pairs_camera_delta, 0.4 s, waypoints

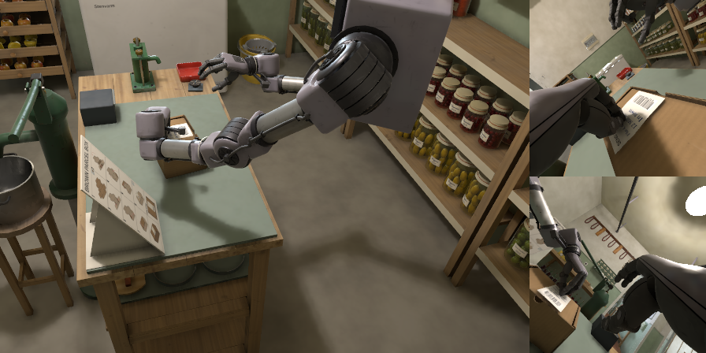R -183 -313 1447, -83 53 15, -39 -37 -84, 68, tips 15 6 124, 24 89 125, 5 89 125, -11 40 66, -27 37 59. L -316 -142 1399, -9 47 88, 5 88 -47, 0, tips 14 -48 121, 21 -53 126, 5 -50 124, -11 -51 122, -29 -52 110. Base. Camera 1726, 6 -75 -66

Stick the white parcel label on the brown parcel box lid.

R: position x=+13 y=-43 z=+14 rotation rx=+0.0 ry=+0.1 rz=+0.1 grip=+28 thumb thumb_x=+1 thumb_y=-17 thumb_z=-1 index index_x=+2 index_y=+17 index_z=-1 middle middle_x=+0 middle_y=+17 middle_z=+0 ring ring_x=+0 ring_y=+0 ring_z=+0 little little_x=+0 little_y=+0 little_z=+0 | L: position x=+5 y=+12 z=+6 rotation rx=-0.8 ry=+0.5 rz=-0.6 thumb thumb_x=+4 thumb_y=-19 thumb_z=-9 index index_x=-1 index_y=+17 index_z=-7 middle middle_x=+0 middle_y=+7 middle_z=-2 ring ring_x=+0 ring_y=+0 ring_z=+0 little little_x=+0 little_y=+0 little_z=+0 | base forward=+0 left=+0 turn_left=+0.0
